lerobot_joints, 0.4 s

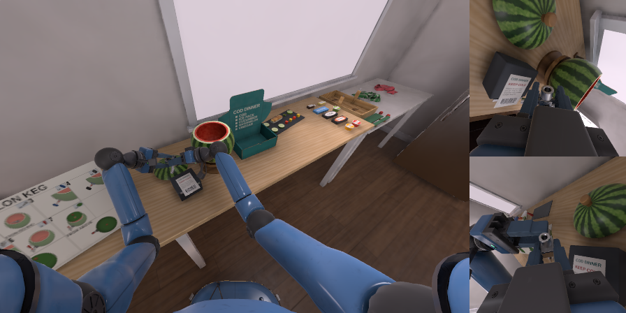R joints -30 40 71 56 -71 -8, 580 276 189, 3 92 -38, 66 -31 -69, 24. L joints 27 24 113 44 -106 61, 591 311 191, 59 -45 -67, 64 -26 73, 34. Torso joints 645. Base. Camera 111 1 713, 70 0 -72, 0 -100 0
{"right_j1.pos": -30.0, "right_j2.pos": 39.8, "right_j3.pos": 71.3, "right_j4.pos": 55.9, "right_j5.pos": -71.5, "right_j6.pos": -8.5, "right_grip.pos": 26, "left_j1.pos": 27.1, "left_j2.pos": 24.4, "left_j3.pos": 112.7, "left_j4.pos": 43.9, "left_j5.pos": -106.0, "left_j6.pos": 60.7, "left_grip.pos": 36, "t1.pos": 645.3, "forward.pos": 0.0, "left.pos": 0.0, "turn_left.pos": 0.0}

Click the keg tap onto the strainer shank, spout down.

{"right_j1.pos": -29.9, "right_j2.pos": 38.9, "right_j3.pos": 73.3, "right_j4.pos": 54.6, "right_j5.pos": -71.6, "right_j6.pos": -8.4, "right_grip.pos": 12, "left_j1.pos": 27.8, "left_j2.pos": 24.8, "left_j3.pos": 112.6, "left_j4.pos": 44.4, "left_j5.pos": -106.6, "left_j6.pos": 60.6, "left_grip.pos": 47, "t1.pos": 645.4, "forward.pos": -0.2, "left.pos": 0.1, "turn_left.pos": 0.0}
